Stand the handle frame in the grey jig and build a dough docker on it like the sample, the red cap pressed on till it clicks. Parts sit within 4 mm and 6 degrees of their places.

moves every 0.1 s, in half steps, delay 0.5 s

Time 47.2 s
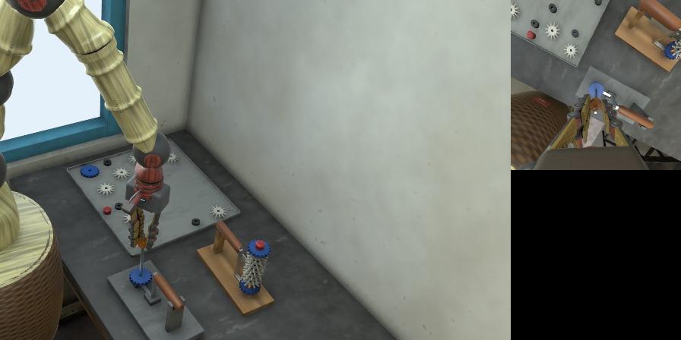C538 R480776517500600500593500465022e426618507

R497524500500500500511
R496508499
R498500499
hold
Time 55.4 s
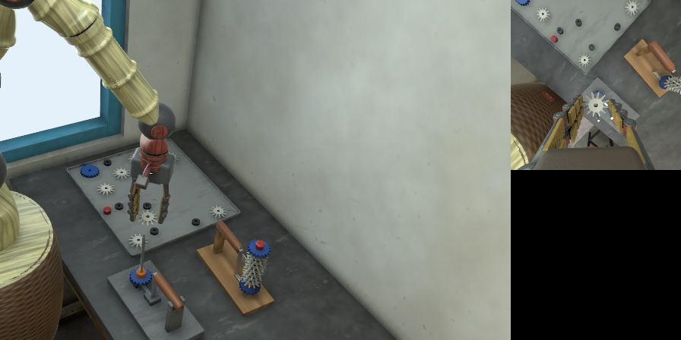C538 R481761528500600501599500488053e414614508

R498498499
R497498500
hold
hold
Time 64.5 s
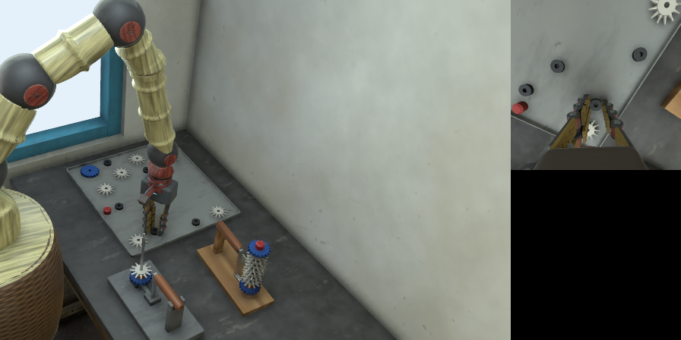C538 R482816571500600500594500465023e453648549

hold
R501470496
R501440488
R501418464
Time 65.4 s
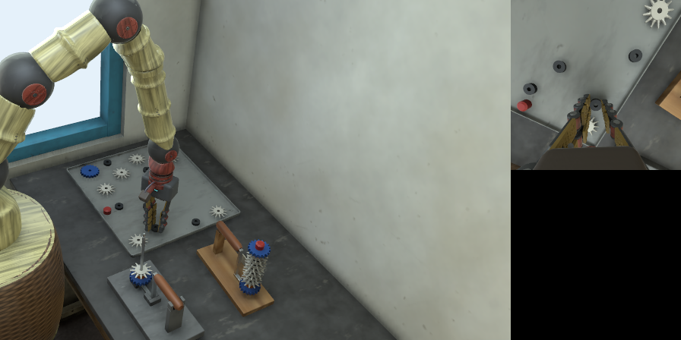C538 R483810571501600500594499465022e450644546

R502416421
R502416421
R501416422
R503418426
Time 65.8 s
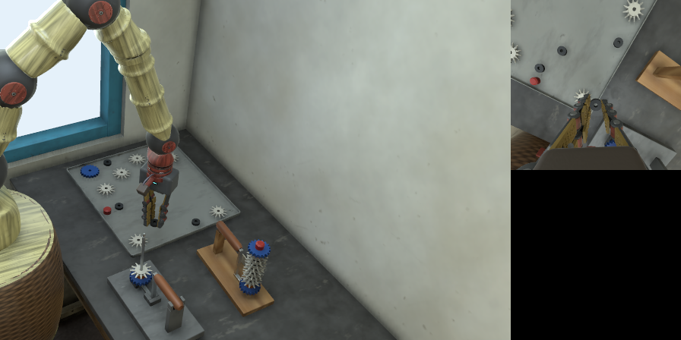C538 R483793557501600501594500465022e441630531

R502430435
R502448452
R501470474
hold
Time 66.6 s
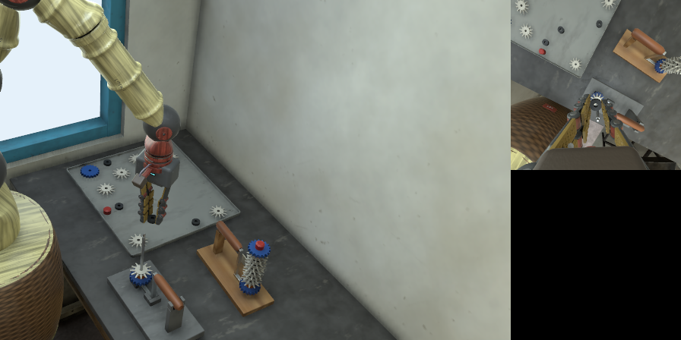C538 R483762528500600501594500465022e415615508

hold
R497498498
hold
hold
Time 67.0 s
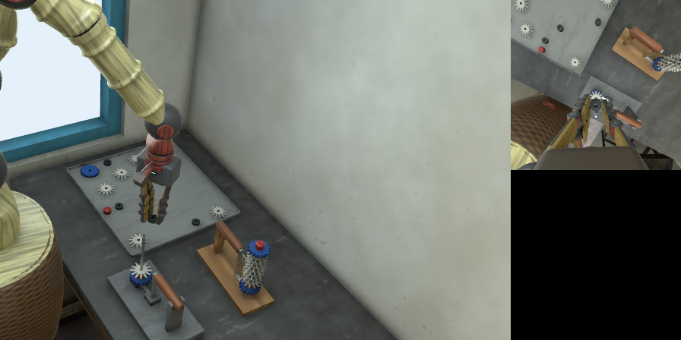C538 R484760527500600500594500465022e415615508

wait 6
R489496480
R483498461
R481502455
R485508462
R491516479
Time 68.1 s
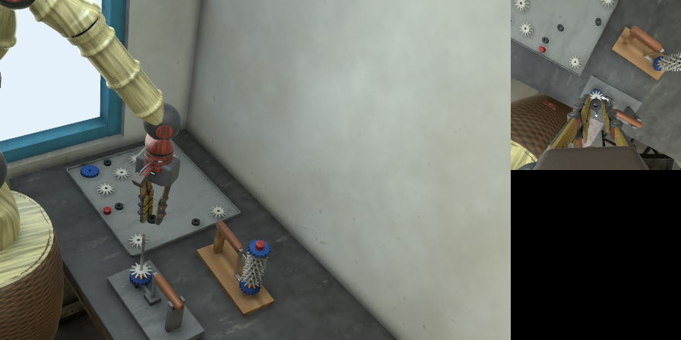C538 R483760526500600500594500465022e414614508

R496522492
R498518499
R498512499
R497506498
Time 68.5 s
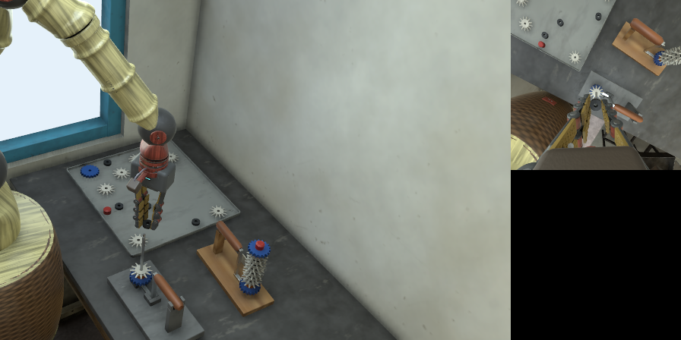C538 R481761520500600501594500465022e412614505

R497504498
R497502500
R497504500
hold
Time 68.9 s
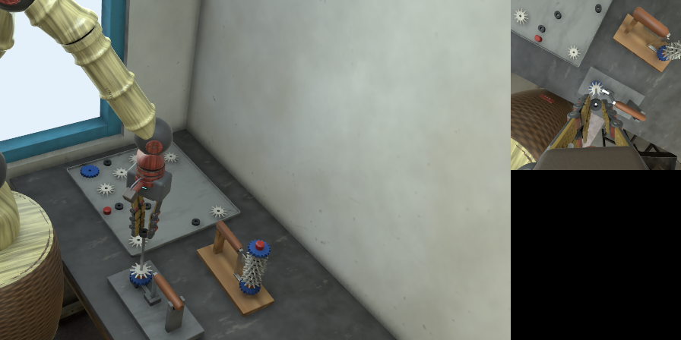C538 R480765518500600500594500465022e415615505

R498500499
hold
hold
hold
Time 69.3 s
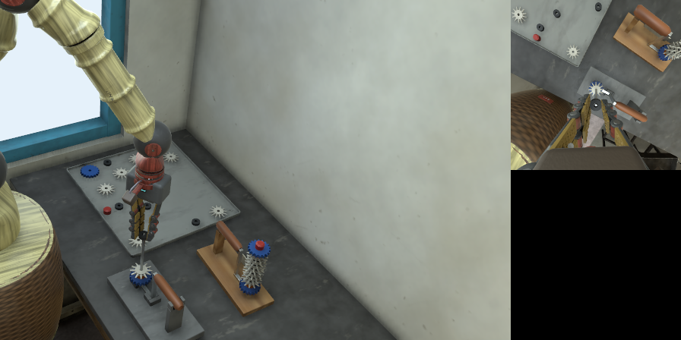C538 R480767518500600500594500465022e416615506

hold
R500498500
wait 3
R497520500e530506506
R497544500e552514510
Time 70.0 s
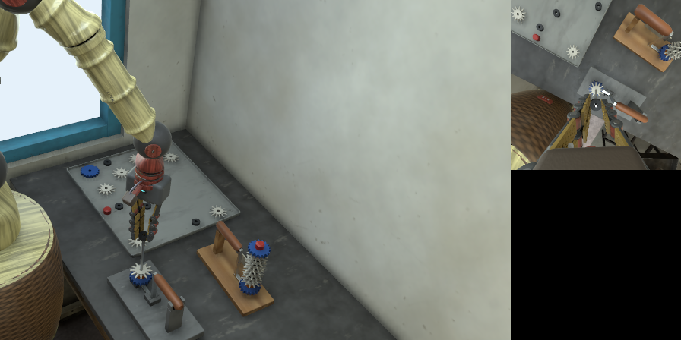C538 R480767518500600500594500465022e417615506

R498562499e567524513
R498566499e568530511
R497568498e570534512
R497566498e570536512
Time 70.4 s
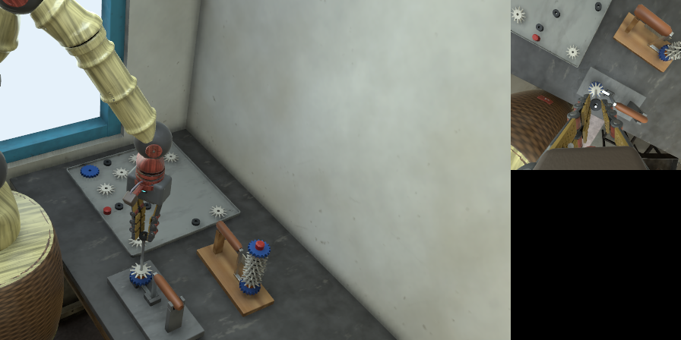C538 R480767518500600500594500465022e417616506

R497560498e565538512
R496554499e556536510
R497538500e543528508
R497524500500500500511
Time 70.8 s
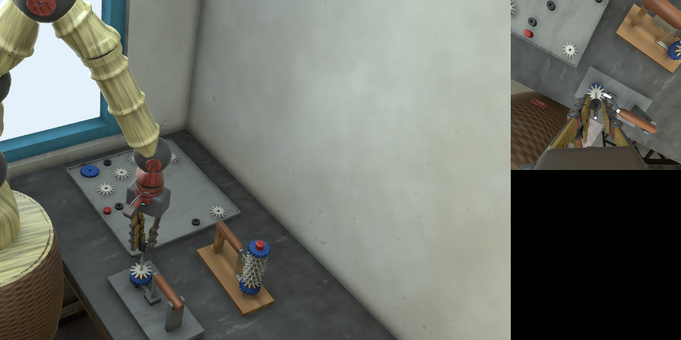C538 R480779518500600500594500465022e429620508

hold
hold
R498496499
hold
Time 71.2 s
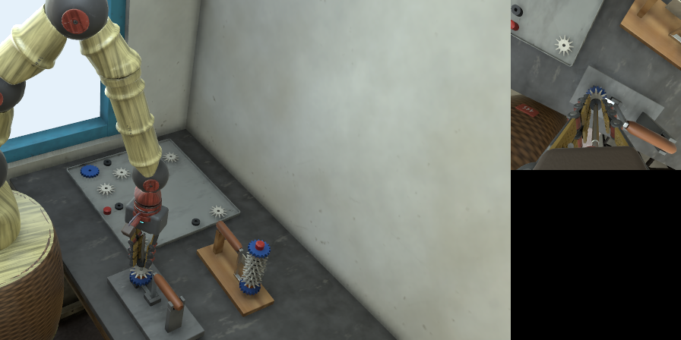C538 R480793518500600500594500465022e442627510

hold
hold
hold
hold
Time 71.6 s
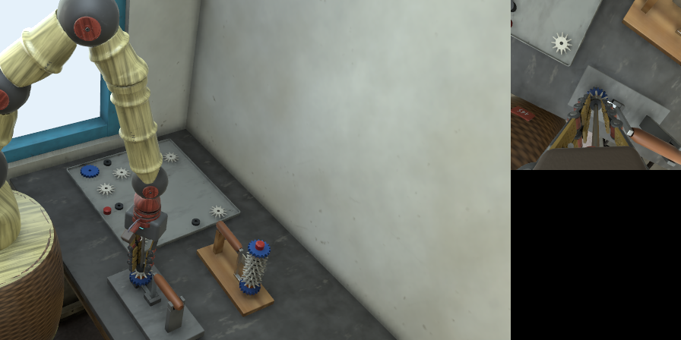C538 R480797518500600500594500465022e445629511

hold
R499476504
R504456512
R513452541
R513468568500500500532
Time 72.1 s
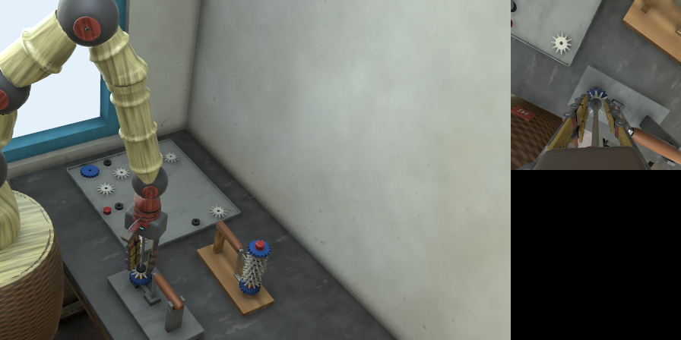C538 R480797518500600500594500465033e445629511

R500486590500502500500
R474502596
R455512595
R448514591503502500500
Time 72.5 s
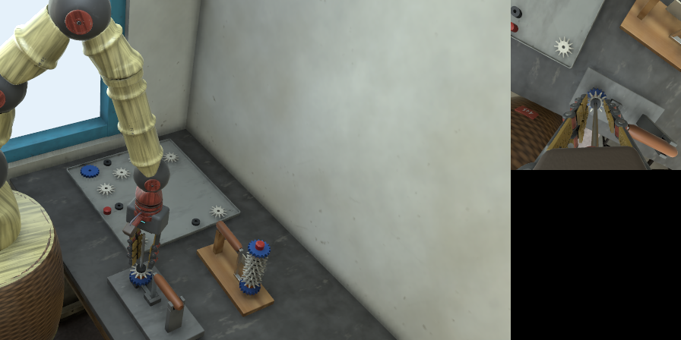C538 R481792519500600500594500465033e441626511

R445516588
R447516590502502501500
R447516590502502501500
R448516591
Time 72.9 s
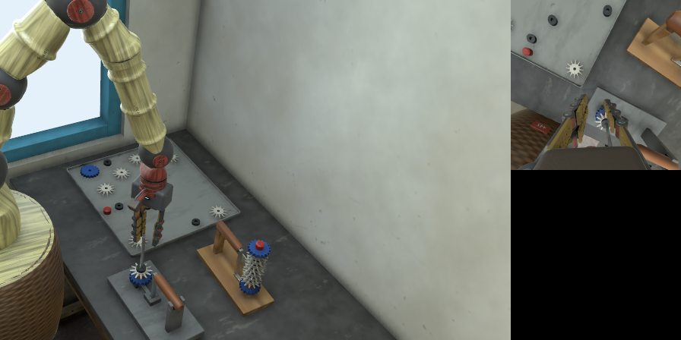C538 R481789536500600499593500464034e438625520

R447518590502502501500
R447518590
R447516590502502501500
R448516588
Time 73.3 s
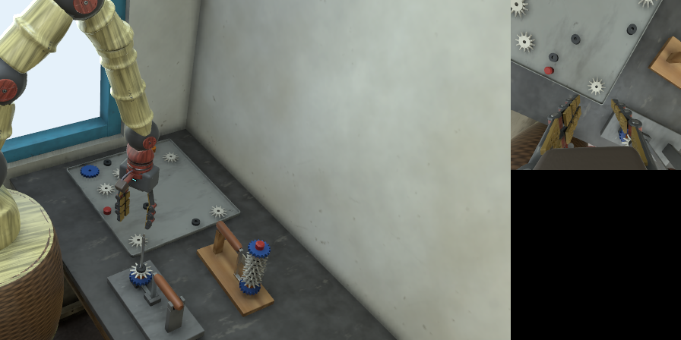C538 R469793558500600499593499463065e435627532

R448516588504502501500
R449516589
R448516591502502501500
R450518585502502501500
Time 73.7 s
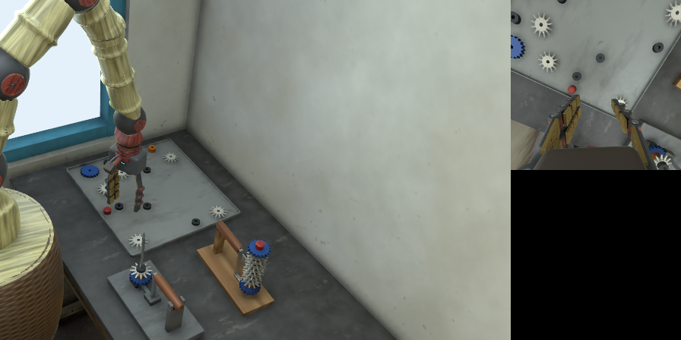C538 R458797577500600499592499461065e430631545

R461522566
R477526540
R490518515
R498506503
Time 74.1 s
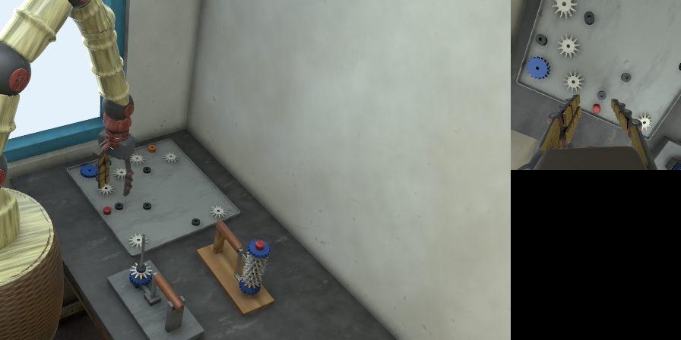C538 R447801597501600499592499460065e425635557

hold
hold
hold
hold
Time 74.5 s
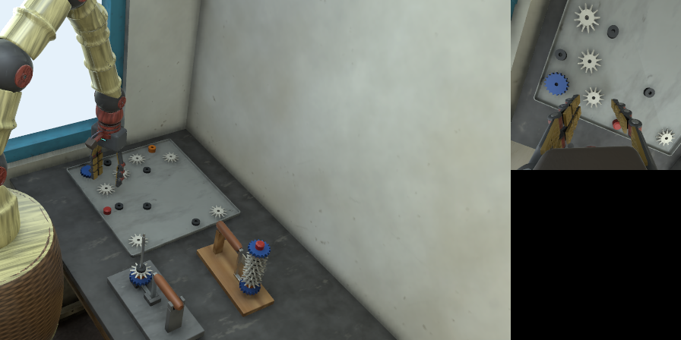C538 R440805609501600499591499460065e421641567

R501496496
hold
hold
hold
R498514499
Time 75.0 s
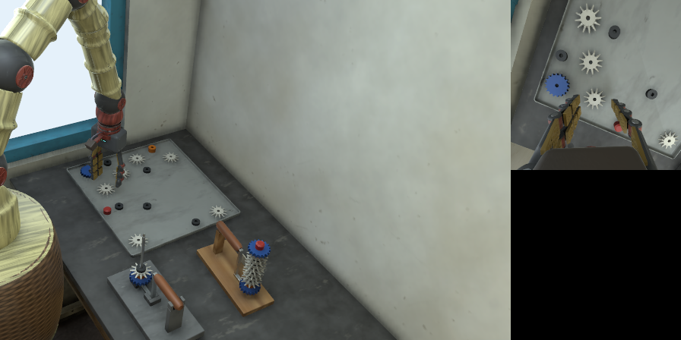C538 R440806609500600500591500460065e421642568

R496530499500502500500
R496536499
R498530499
R500524497
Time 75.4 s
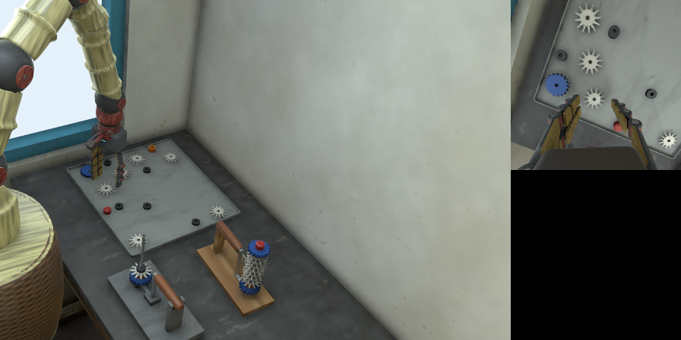C538 R440806609500600500591500460065e421642568

R501516496
hold
hold
hold
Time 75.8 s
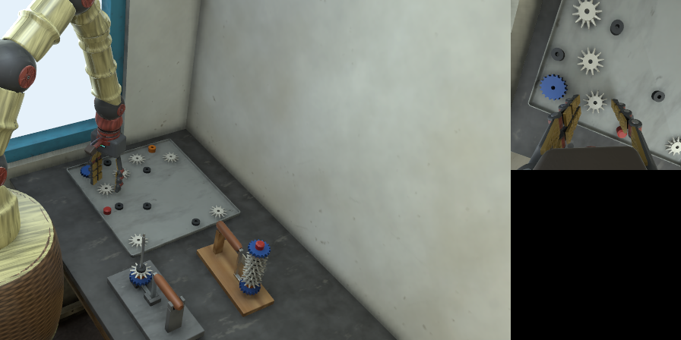C538 R439812610500600500591500459065e422646571

R498498499500500500460
R500498497500500500490
R500498497500500500490
R500498497500500500490
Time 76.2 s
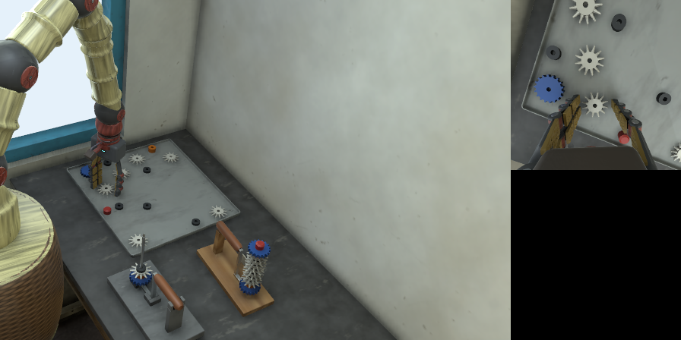C538 R440816609500600500591500459065e423649574

hold
R500498497500500500460
R500500497500500500460
R500500497500500500490
R500500497500500500490
R500500497500500500490
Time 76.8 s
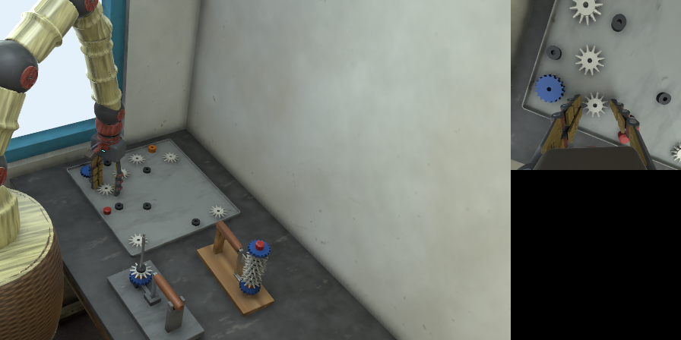C538 R439816610500600500591500459060e423649574

hold
hold
hold
hold
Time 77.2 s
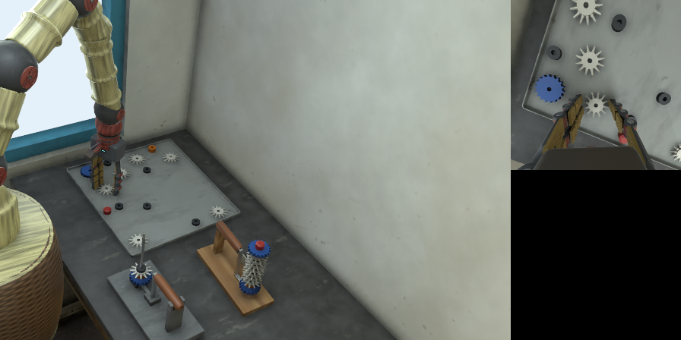C538 R439816610500600500591500459054e423649574

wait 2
R503470492
R508444481
R522428455
R533434425500498500500
R542440410500492500500
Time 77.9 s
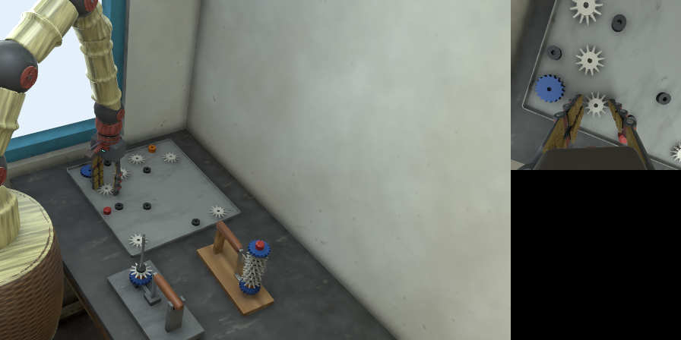C538 R439815610500600500591500459053e423649574

R546444407497488500500
R547444409497486500500
R546444410498486499500
R544446406498486499500
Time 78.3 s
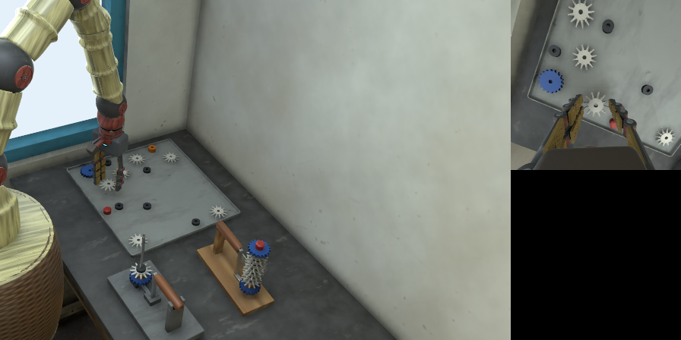C538 R442807606500600501591500459053e422642566

R544446406498486499500
R546444407498486499500
R546444407497486500500
R547444409498486499500
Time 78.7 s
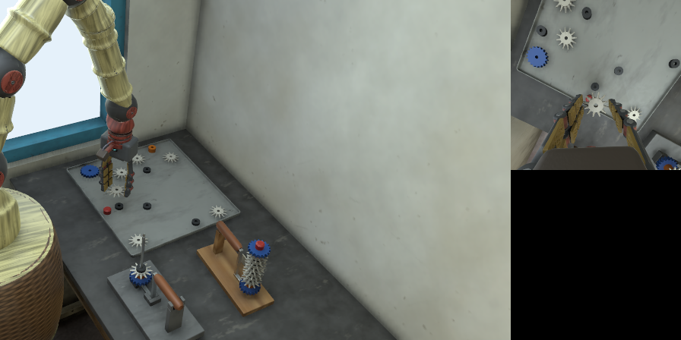C538 R451795587499600501594501466053e425631549

R547446409498486499500
R546446407498488499500
R547446406497488500500
R547444406
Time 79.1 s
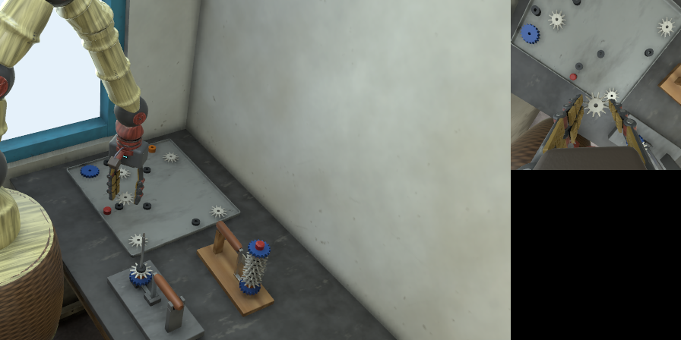C538 R460784568500600501597501475053e423623532

R546446410
R539454424
R530464443
R517478468
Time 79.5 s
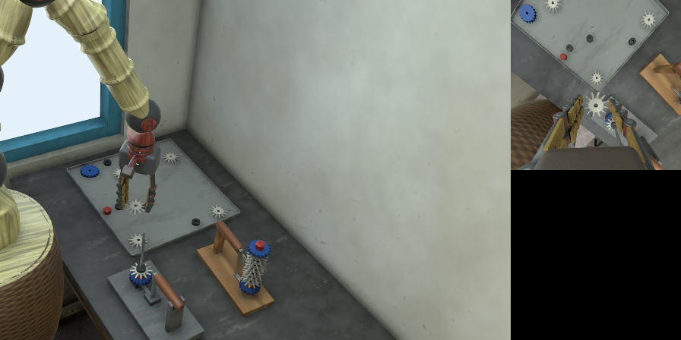C538 R470773549500600502599501485053e419618518

hold
hold
hold
hold
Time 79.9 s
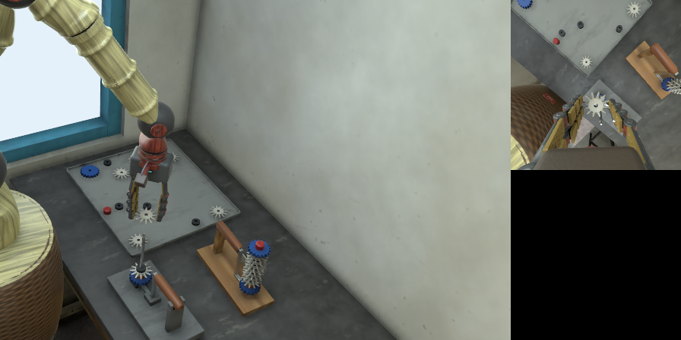C538 R480762530499600501599501488053e414615509

hold
hold
hold
hold
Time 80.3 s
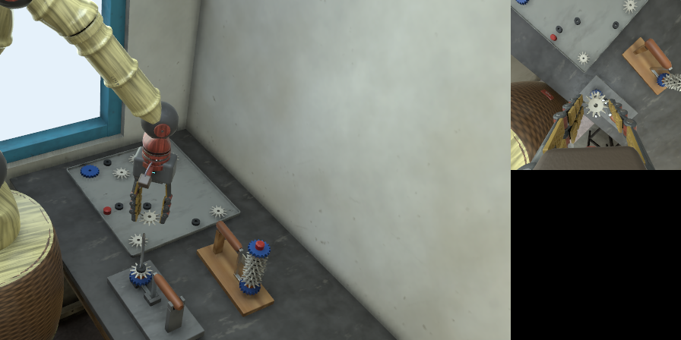C538 R482760527499600500599501488053e413614508

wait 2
R495498477
R491498457
R491502450
R493508458
R495516477498500499500
R499520492
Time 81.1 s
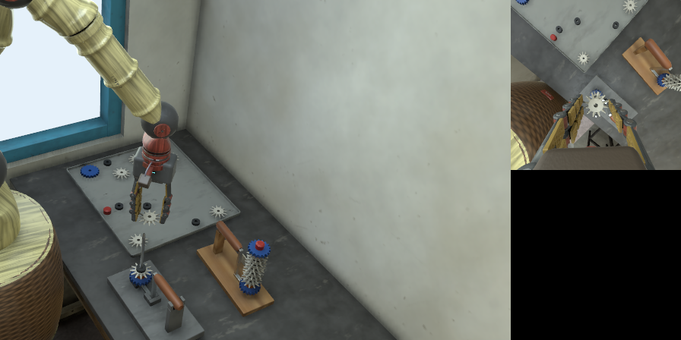C538 R482760527499600500599501488053e413614508

R498518499
R497512500
R496508499
R498504499
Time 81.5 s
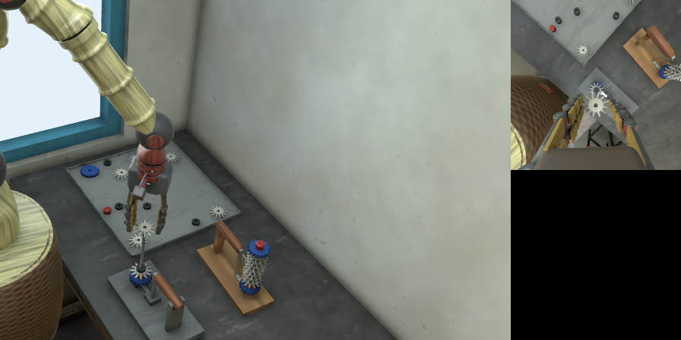C538 R480761519500600501599501488053e412614505

R498504499
R498504499
R498502499
hold
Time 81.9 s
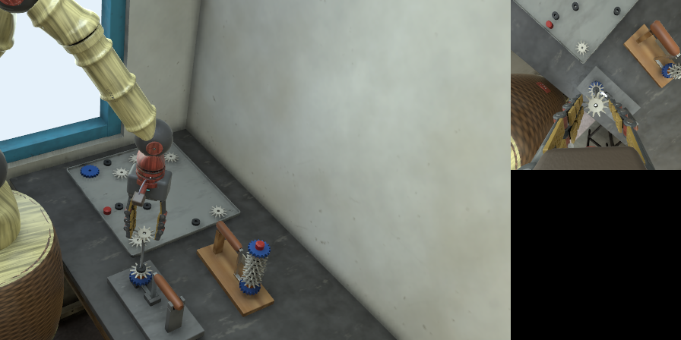C538 R480766518500600500599500488053e415615506

hold
hold
hold
hold
